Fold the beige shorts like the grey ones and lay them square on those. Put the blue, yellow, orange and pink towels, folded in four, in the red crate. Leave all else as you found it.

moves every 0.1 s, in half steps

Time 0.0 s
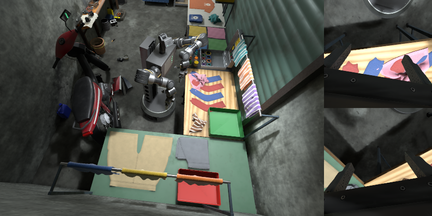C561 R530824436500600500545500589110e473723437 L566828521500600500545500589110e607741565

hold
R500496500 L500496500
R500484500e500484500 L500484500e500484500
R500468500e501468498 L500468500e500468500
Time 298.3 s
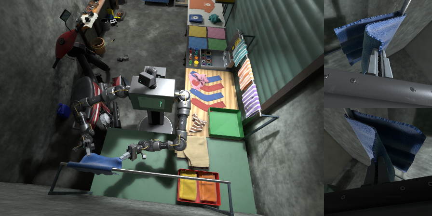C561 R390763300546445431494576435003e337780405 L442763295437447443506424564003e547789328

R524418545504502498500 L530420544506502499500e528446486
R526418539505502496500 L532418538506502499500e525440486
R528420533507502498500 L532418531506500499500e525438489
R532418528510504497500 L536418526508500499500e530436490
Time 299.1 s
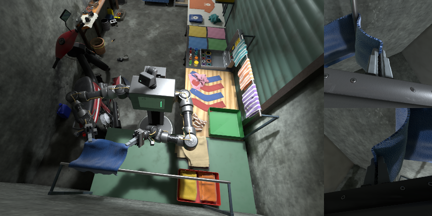C561 R404727314540450423495583444003e334767414 L458727309435455438505417555003e562762325

R546416509511504495500 L546416509511502498500e581382524
R544416505510504497500 L544416505510502497500e588368539
R542414503508502499500 L543414502508500499500e582372547
R540412502507500500500 L543414499507498500500e566388553
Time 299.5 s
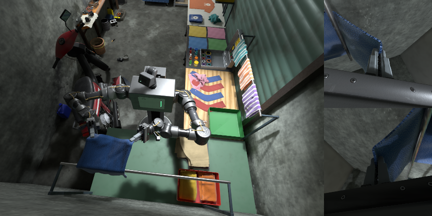C561 R412712315537454419496586449003e336758407 L466712310435459436505414550003e578738331

R538410498507500500500 L542412496507498500500
R537412497507500500500e524424463 L539414494508498499500
R535410496506500499500e529418467 L539414494508498499500
R537412497506500499500 L539414494507498500500
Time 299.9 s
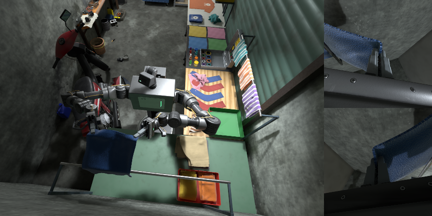C561 R421691315537458417496588453003e340743399 L475691310436462434505411546003e587720342

R536412499506500499500 L538412495506496499500
R534410498506502499500 L535410496506496499500
R534410498506500499500 L534412498506498499500e511452543
R534410500504498501500 L534412498504498501500e511458540
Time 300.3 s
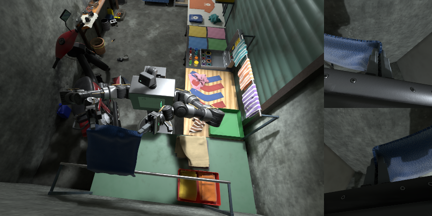C561 R427675314537460416496590456003e349728393 L482675309437464431504410543003e590710350

R533408502504498501500 L536408499504498501500e507460537
R532408501503498502500 L534408500504498501500e501464533
R532408504503496502500 L532408504503498502500e498464533
R531408505503496502500 L531410505502498501500
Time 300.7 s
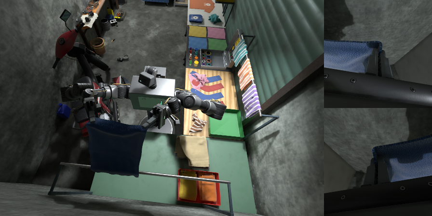C561 R434656314539463415496591459003e358714391 L489656309438466429504409541003e591702358

R528408506502496501500 L531408505502498501500
R527410507502496501500e552442503 L531410505502496501500
R522426506502496501500e544450507 L524426505502496501500
R517446507 L516446505502498501500
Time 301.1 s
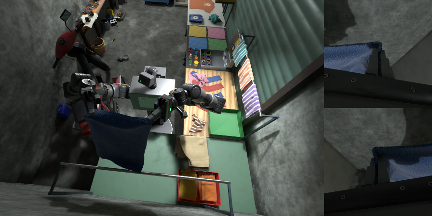C561 R440636316542466416496592460003e369702391 L496636310440467427504408539003e588695364

R508472503 L508470503
hold
hold
hold
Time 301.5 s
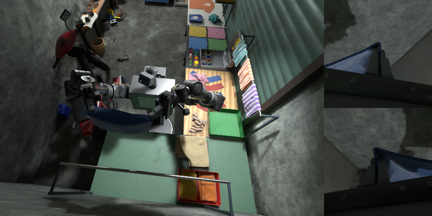C561 R441633316543465416496592460003e371700391 L497632310440467427504408539003e587694365

hold
hold
hold
hold
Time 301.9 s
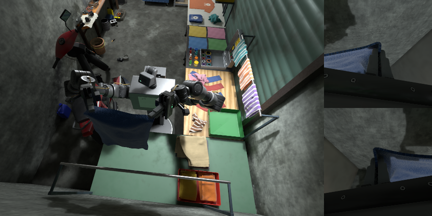C561 R441633316543465416496592460003e371700391 L497632310440467427504408539003e587694365

hold
hold
hold
hold
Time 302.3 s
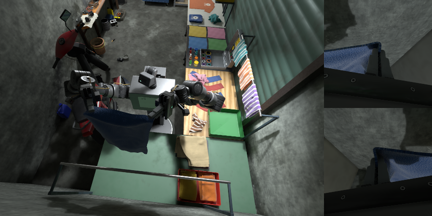C561 R441633316543465416496592460003e371700391 L496632310440467427504408539003e587694365

hold
hold
hold
hold
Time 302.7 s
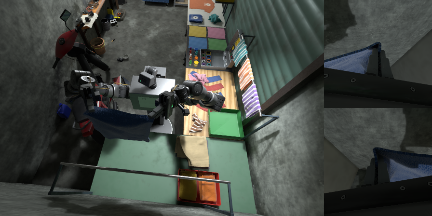C561 R441633316543465416496592460003e371700391 L497632310440467427504408539003e587694365

hold
hold
hold
hold
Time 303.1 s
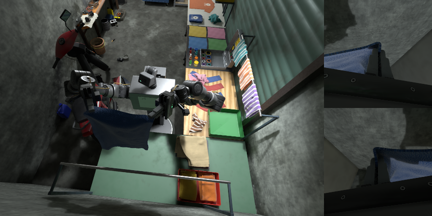C561 R441633316543465416496592460003e371700391 L497632310440467427504408539003e587694365

hold
hold
hold
hold
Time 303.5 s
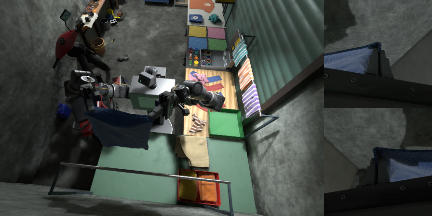C561 R441633316543465416496592460003e371700391 L497632310440467427504408539003e587694365

hold
hold
hold
hold
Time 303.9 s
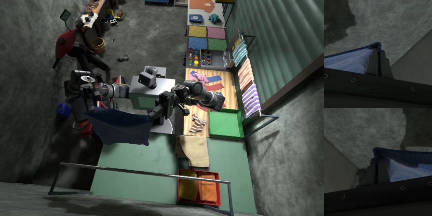C561 R441633316543465416496592460003e371700391 L497632310440467427504408539003e587694365

hold
hold
hold
hold
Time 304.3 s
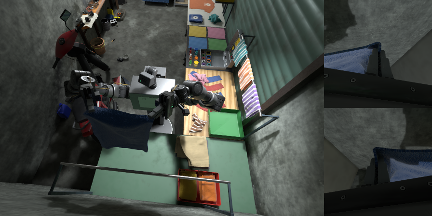C561 R441633316543465416496592460003e371700391 L497632310440467427504408539003e587694365

hold
hold
hold
hold
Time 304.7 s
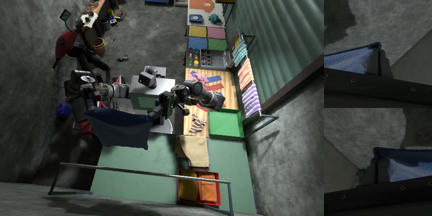C561 R441633316543465416496592460003e371700391 L497632310440467427504408539003e587694365

hold
hold
hold
hold
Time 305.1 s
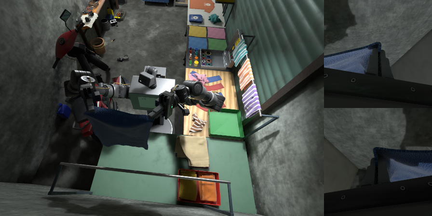C561 R441633316543465416496592460003e371700391 L497632310440467427504408539003e587694365

hold
hold
hold
hold
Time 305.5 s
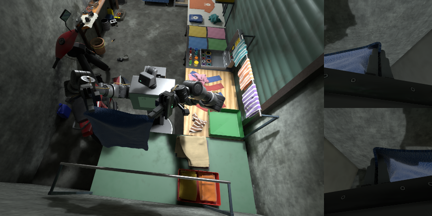C561 R441633316543465416496592460003e371700391 L497632310440467427504408539003e587694365

hold
hold
R497518500508496499500 L498518503507498500500
R492540501516494499500 L495540506516498499500
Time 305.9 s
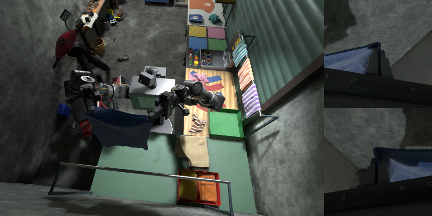C561 R441633316543466416497592461003e370701391 L497633310440467427504408539003e587694365

R486566502524490500500 L489564512524496498500
R480586503532488501500 L485584514531494498500e495488514
R480596503534486500500 L484594515534494498500e493486517
R482598504534486500500 L488596516535494496500
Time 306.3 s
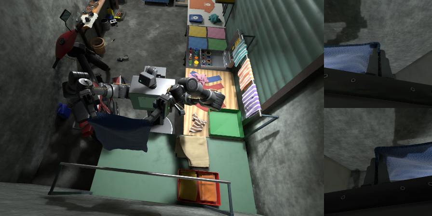C561 R438650316550484415499598481003e364706393 L494650313442483420502402519003e587692367

R486600505536488501500 L493596517537494497500
R492602504537490500500e473524510 L494600515537494497500
R492602504537492500500e476524510 L494600515536494499500e491488513
R489602505536492501500e478524506 L493600517536494499500e495482524
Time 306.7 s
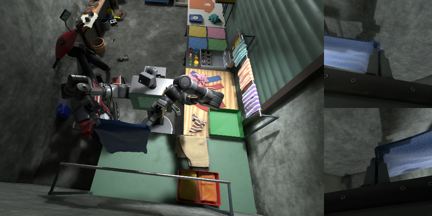C561 R436671317556505417500600506003e358712394 L492670316446505416501400494003e585690369

R490602507536494501500e480526503 L493598520537494500500e498480530
R491602509536494501500e482524501 L493600520537494500500e496484522
R494602508536494501500e483526500 L496602519537494500500e497486520
R495602506536494501500e484526498 L499602519536494499500e497492510
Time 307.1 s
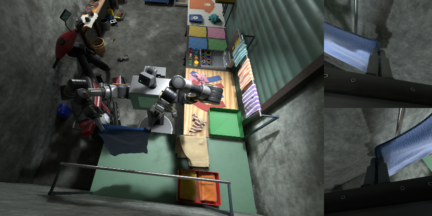C561 R434692319560525424499595530003e354717394 L491691320449526418502405469003e584687374

R498602506534494500500e485528497 L501600518534494500500e498502496
R500602507533494502500 L503598520532496501500e501504496
R501602508530496502500 L504598518530496500500e506502499
R505600511528496503500 L506600519529496501500e506506492
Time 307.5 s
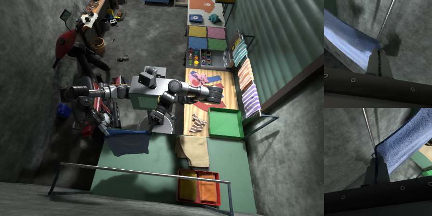C561 R434714320562542434497586551003e351723393 L491712324452543424504414449003e585687373

R506602512528496503500 L507602520529496501500e504514478
R505602511528496503500 L506600519528496503500e501520471
R506600509528496503500 L504596518528496503500e500520470
R506594512528496503500 L506594519529496501500e500522470
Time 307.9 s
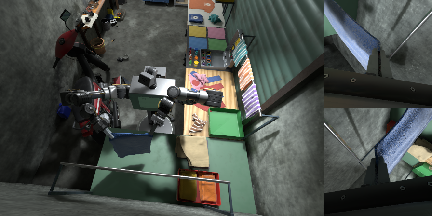C561 R435735322563555445494574567003e349730392 L492732328453556432507426433003e585691368

R504588515526496502500 L506586522527498500500e500522470
R503578517525496503500 L504578522526498502500e500520473
R501570518520496503500 L502568524519498501500e496516475
R500564520513498502500 L502562524513498499500e493514480
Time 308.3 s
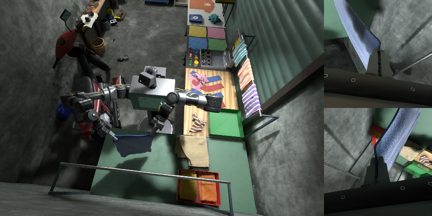C561 R436751325563565457491562578003e348735390 L493749332453567442509439422003e585695362

R498558523509500501500 L498556526510500500500e490512483
R494552525507500500500 L497550525509500501500e488508486
R495538524507500500500 L496536522506500502500
R497526518 L498524516504500501500
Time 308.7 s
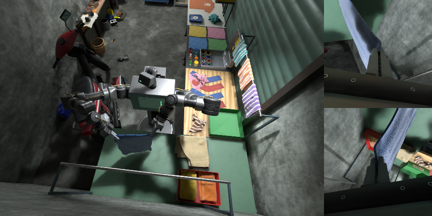C561 R435762330563567460490557582003e345740392 L492759337453570446510443418003e582697359

R499512509
hold
L502500501
hold
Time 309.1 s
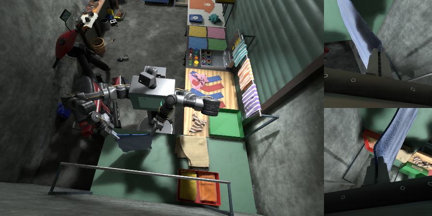C561 R435764331563567461490557582003e344740392 L492761338453570447510444418003e581697359

hold
hold
hold
hold
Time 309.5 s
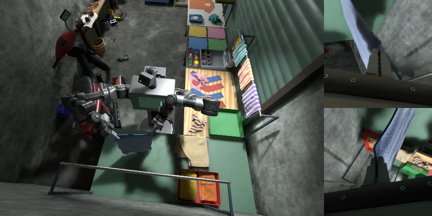C561 R435764331563567461490557582003e344740392 L492761338453570447510444418003e581697359

hold
hold
hold
hold
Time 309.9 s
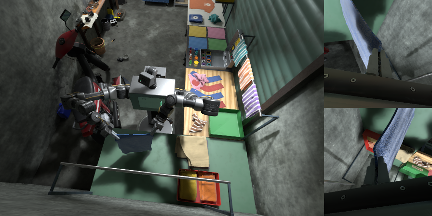C561 R435764331563567461490557582003e344740392 L492761338453570447510444418003e581697359

hold
hold
hold
hold
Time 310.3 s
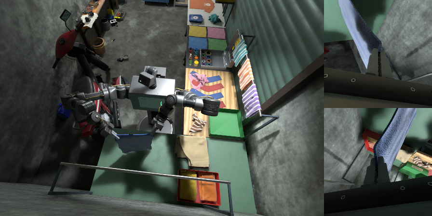C561 R435764331563567461490557582003e344740392 L492761338453570447510444418003e581697359

hold
hold
hold
hold
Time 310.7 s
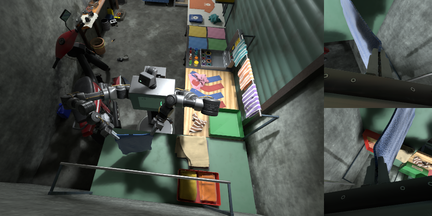C561 R435764331563567461490557582003e344740392 L492761338453570447510444418003e581697359

hold
hold
hold
hold
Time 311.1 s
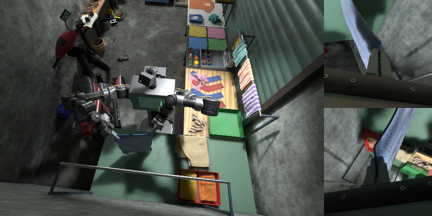C561 R435764331563567461490557582003e344740392 L492761338453570447510444418003e581697359

hold
hold
hold
hold
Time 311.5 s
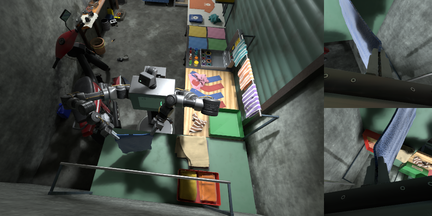C561 R435764331563567461490557582003e344740392 L492761338453570447510444418003e581697359

hold
hold
hold
hold
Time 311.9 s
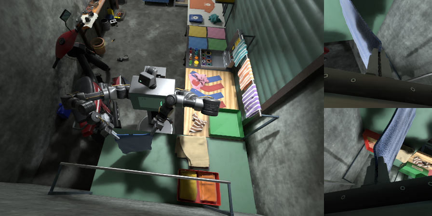C561 R435764331563567461490557582003e344740392 L492761338453570447510444418003e581697359

hold
hold
hold
R500502500
hold
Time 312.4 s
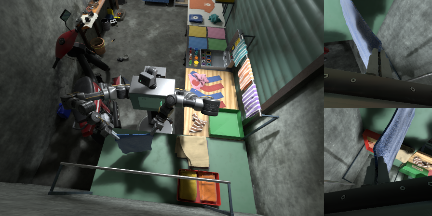C561 R435764331563567461490557582003e344740392 L492761338453570447510444418003e581697359

R500506500 L501500498
R500508500
R498510499
R498510499 L501500498
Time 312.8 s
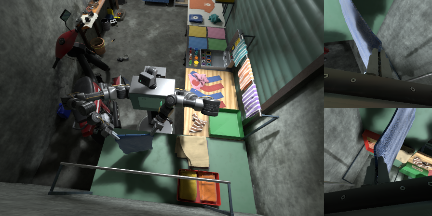C561 R435766331563567461490557582003e344741392 L492761337453570447510444418003e581697359

R498510499 L502500497
R500510497
R501512496 L502502497
R499514494 L502508497498500499500
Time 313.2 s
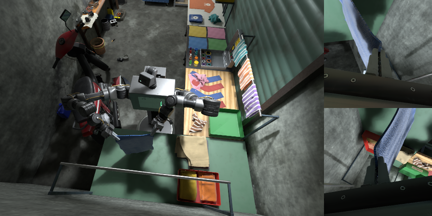C561 R435768330563567461490557582003e344743392 L492761337453570447510444418003e582697358

R499516494 L504514495
R500516493497500500500 L502518494
R501520488496500499500 L503524490497500500500
R500526483496500499500 L503528482494500498500
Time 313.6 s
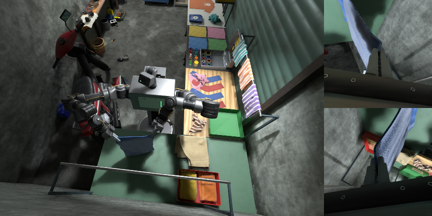C561 R435771329563567460490558581003e344745391 L492765335453569446509443419003e581699356

R501534471493500500500 L504536471491500499500
R502540460491500499500 L507540460491500499500
R505546452491500499500 L507546453491500499500
R506546450491502499500 L508546451491498499500
